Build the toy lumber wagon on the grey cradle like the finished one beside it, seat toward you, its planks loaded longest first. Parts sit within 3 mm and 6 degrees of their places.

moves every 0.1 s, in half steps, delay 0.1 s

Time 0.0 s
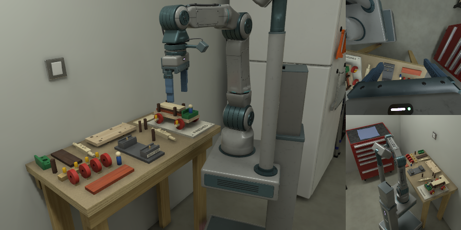C521 R500561455500600500462500408110e560513518

hold
B495500505
B482500519
B466499538
B453498553
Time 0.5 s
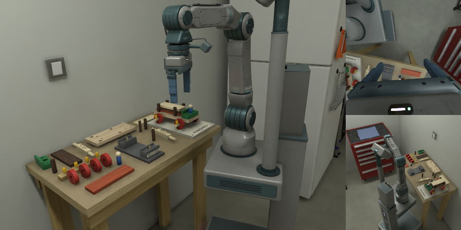C521 R508561449500600499466500406110e566513515

R507498495 B447497559
B448497555
B458498545
R497500503 B474499527
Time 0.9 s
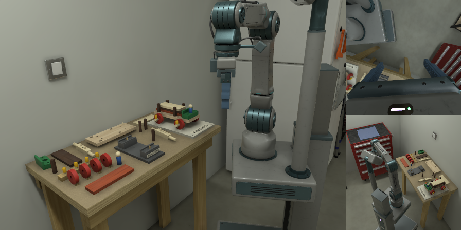C521 R541560431500600500482500402110e586513506

B491500510
R490502505 B500500507
B502500516
R503500500 B500500532
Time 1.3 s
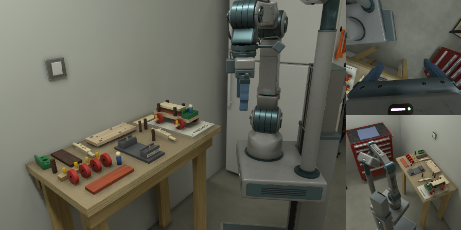C521 R545561430500600500485500401110e589513505

B500500546
B500500556
B500500563
R501500498 B500500570
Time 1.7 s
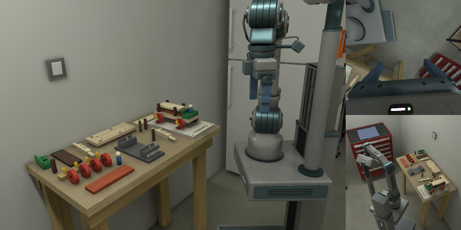C521 R558561421500600500499500400110e590513503

B500500576
B500500581
B500500583
B500500584
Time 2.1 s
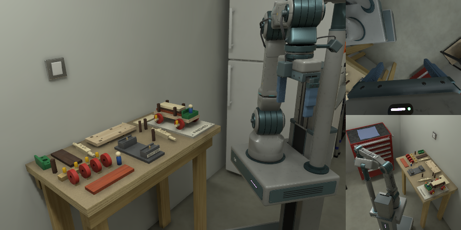C521 R579561412500600500522500402110e592513499

B500500584
B500500582
B500500577
B500500571
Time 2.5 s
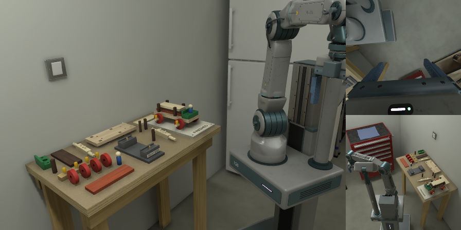C521 R603561408500600500543500410110e596513495

B500500563
B500500554
B500500544
B500500533
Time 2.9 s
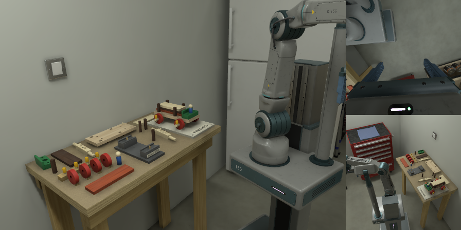C521 R620561409500600500557500418110e598513493

R497498500 B500500521
B500500509
R497500500 B504500501
B514500499
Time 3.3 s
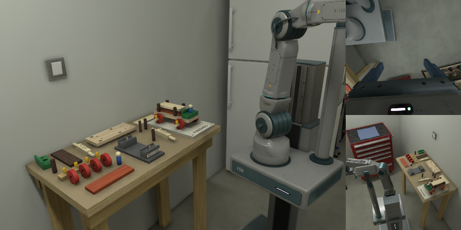C521 R623560409500600499561500420110e599513493

B526500499
B538500500
B547500500
B556500500
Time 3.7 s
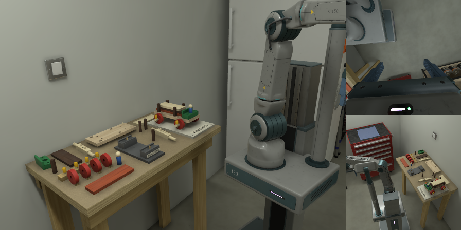C521 R612560401500600499560500420110e588513484

B562500500
B567500500
B570500500
B571500500
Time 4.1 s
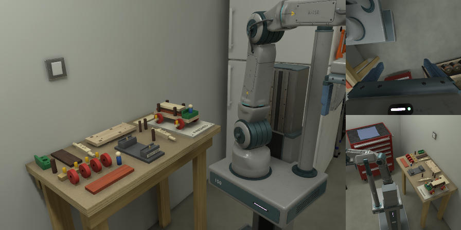C521 R591561384500600500560500420110e566513468

B570500500
B567500500
B562500501
B555500501
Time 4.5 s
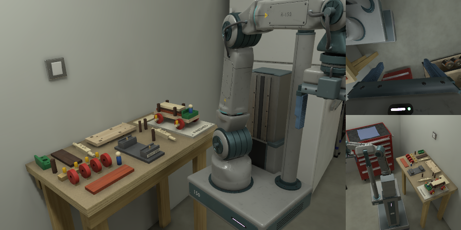C521 R568561367500600500560500420110e544513451

B547500500
B537500500
B526500500
B515500500
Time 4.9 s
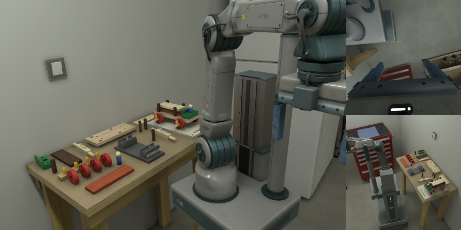C521 R555561357500600500560500420110e531513441

B505500499
B500500494
B499500486
B500500476
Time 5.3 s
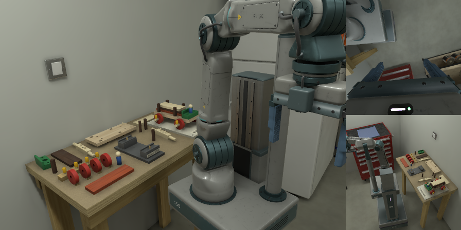C521 R554561357500600500559500420110e530513441

R496500499 B500500467
B500500460
B500500453
B500500447
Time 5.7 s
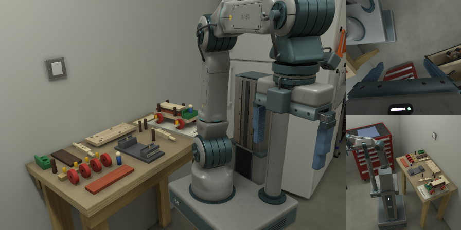C521 R542561356500600500550500414110e528513442

B500500441
B500500435
R497500500 B500500429
B500500424
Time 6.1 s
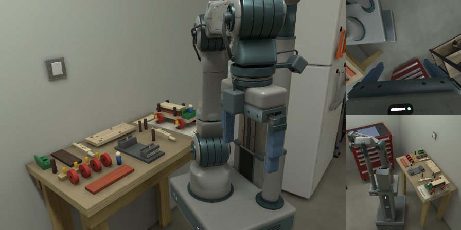C521 R524561357500600500534500406110e525513444

B500500420
B500500417
B500500414
B500500411
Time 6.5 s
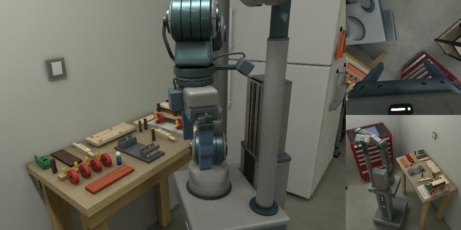C521 R500561363500600500512500401110e522513448

B500500410
B500500410
B500500411
B500500412
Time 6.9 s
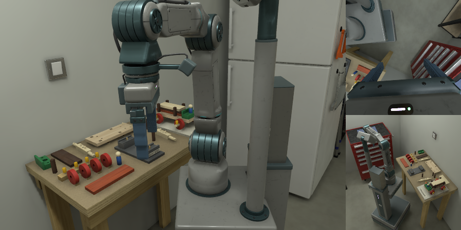C521 R478561376500600500486500401110e520513453

B500500413
B500500416
B500500420
B500500425
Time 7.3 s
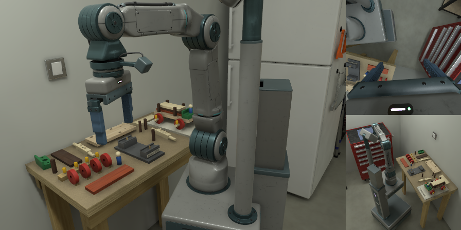C521 R460561393500600500463500407110e519513457

B500500430
B500500435
B500500441
B500500448
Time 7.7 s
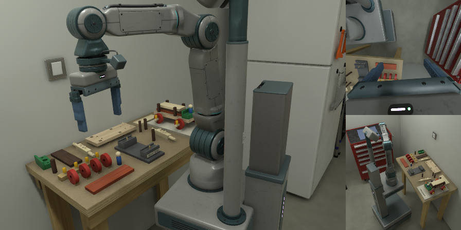C521 R449561410500600500446500416110e519513461

R501498498 B500500455
B500500462
R501500498 B500500470
B500500478
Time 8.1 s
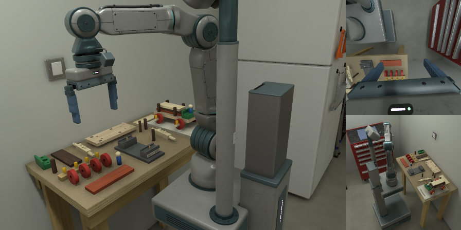C521 R444560420500600500437500422110e520513463

B500500487
R501500498
hold
hold
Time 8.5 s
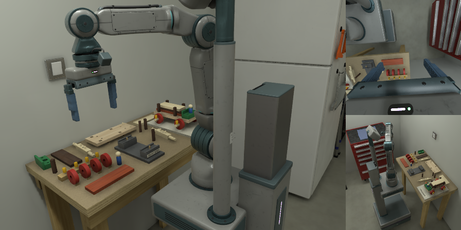C521 R443561422500600500435500424110e520513464

hold
hold
R495506512500500500460
R488514526500500500460
R474530551500502500460
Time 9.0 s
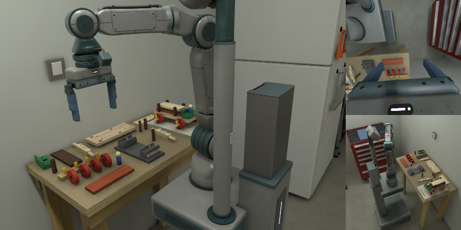C521 R443561423500600500435500424077e520513464

R462544571500502500472
R453554584
R452558588500502500500
R453560591
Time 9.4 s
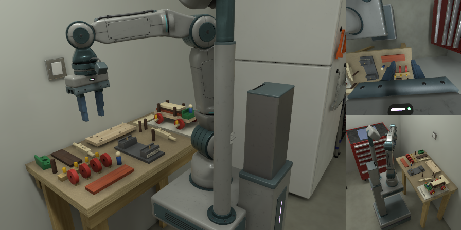C521 R435571438500600500434500424042e518513465

R453560591
R453560591
R453560591502502501500
R453560591
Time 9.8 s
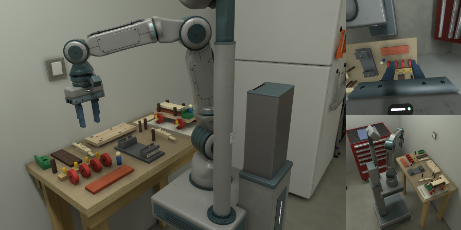C521 R425583457500600500434500425042e511514465

R451560590500502500500
R451560590500502500500
R451560590
R454560590502502501500
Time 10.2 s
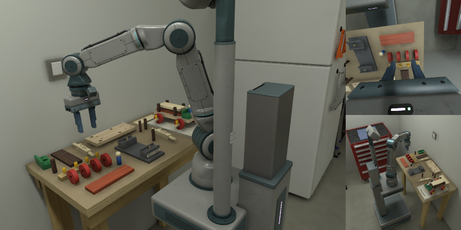C521 R415596476500600500433500426042e498517465

R454560590e428528506
R454562590500502500500
R451562590500502500500
R451562590
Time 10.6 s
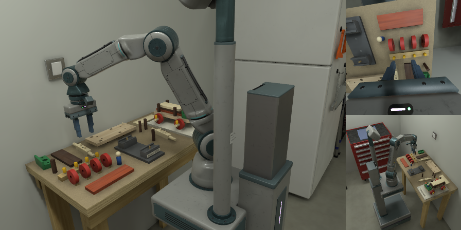C521 R406608494500600500432500427042e483524468

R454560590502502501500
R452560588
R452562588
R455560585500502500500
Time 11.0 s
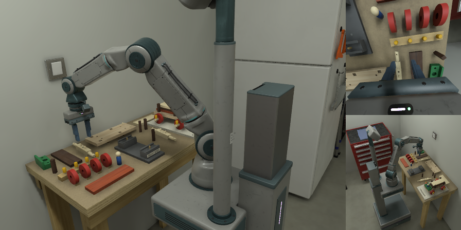C521 R396621513500600500431500427042e468535476

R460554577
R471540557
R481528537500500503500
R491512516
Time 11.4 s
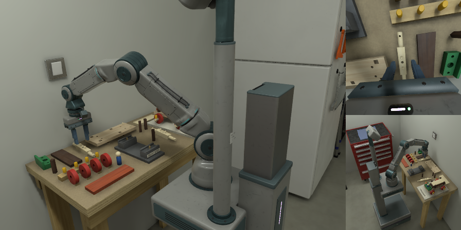C521 R389631527501600500431500428042e459544484

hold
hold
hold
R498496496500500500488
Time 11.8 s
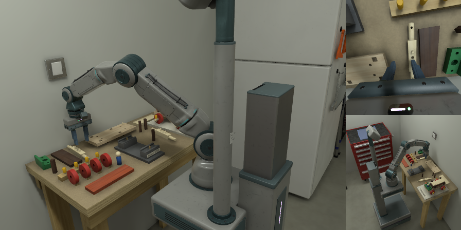C521 R388632528500600500431500428042e459544484

R494494489
R486494477
R481498470500502500500
R481504473
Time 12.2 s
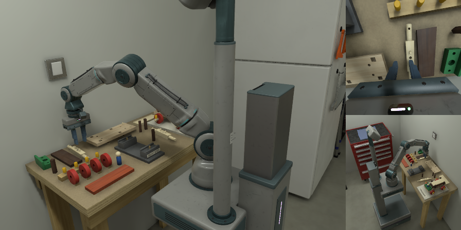C521 R386631525500600500430500428030e458545483

R488506484
R495504493
hold
hold
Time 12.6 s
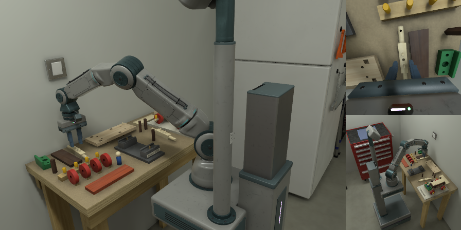C521 R384632522500600500430500429030e457546482

hold
R502510501
R502522501
R500534500
R500538500
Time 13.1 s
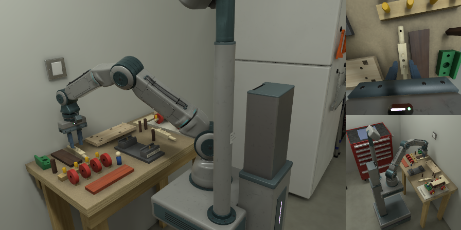C521 R384635522500600500430500429030e457547482

R500532500
R500524500
R500512500
hold
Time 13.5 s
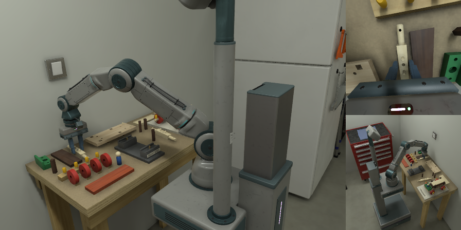C521 R384641522500600500430500429030e455548482

hold
R501500498500500500470
hold
R500500500
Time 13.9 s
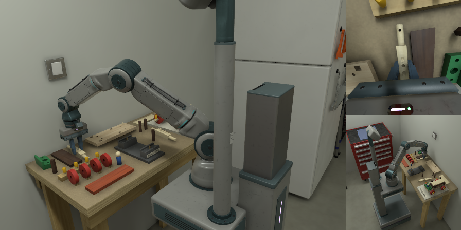C521 R384641522500600500430500429023e455548482

hold
R500498500
R502486501e501496490
R506470502500504500500e506488490
R520448504500518500500
R540436511500534500500
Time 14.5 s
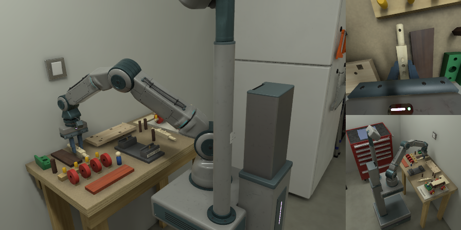C521 R385637522500600500428500430023e457546481

R568438517500552500500
R588450521500566500500
R598462521500574500500
R601472524500578500500
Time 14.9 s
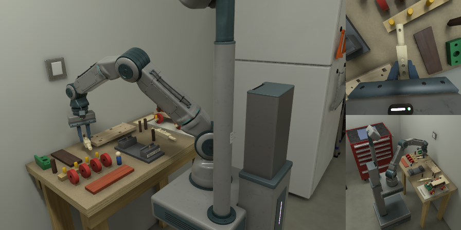C521 R399626526499600500407499463023e468534477

R599484523500578497500
R599490523500578497500
R599496523500576500500
R599500523500576500500
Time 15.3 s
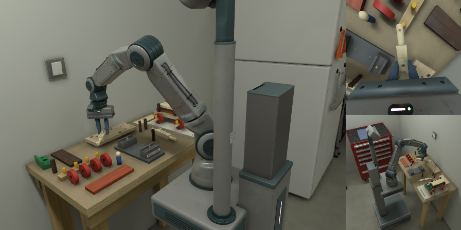C521 R420623530499600500402499518023e479526474

R588508521500568500500
R572512518500558497500
R549516511500540497500
R532516506500524500500
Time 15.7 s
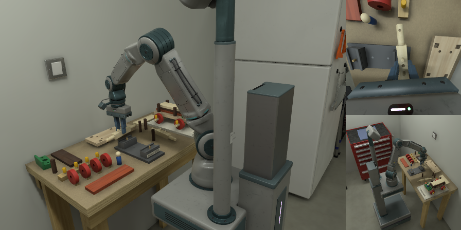C521 R437624534500600500420500560023e485523474

hold
R504504501
R499500502500500500500
hold
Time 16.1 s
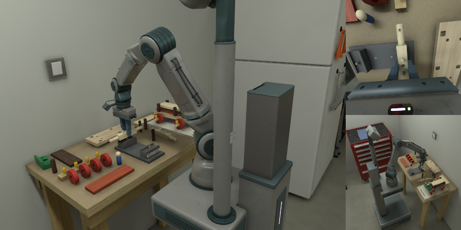C521 R439626534499600500424500565023e485523474

R500500500
R501504498
R501508498
R500510500
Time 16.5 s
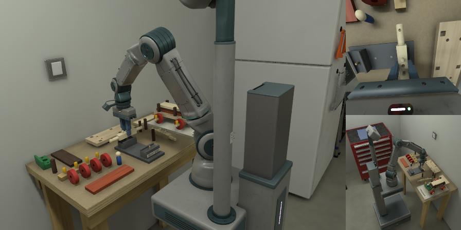C521 R440627534499600500424500565023e485523474

R500512500
R500512500
R500512500
R500512500
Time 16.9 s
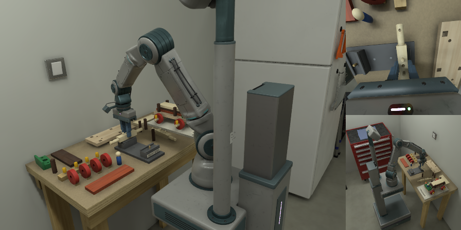C521 R439629534499600500424499565023e484524474

R500510500
R500506500
hold
hold
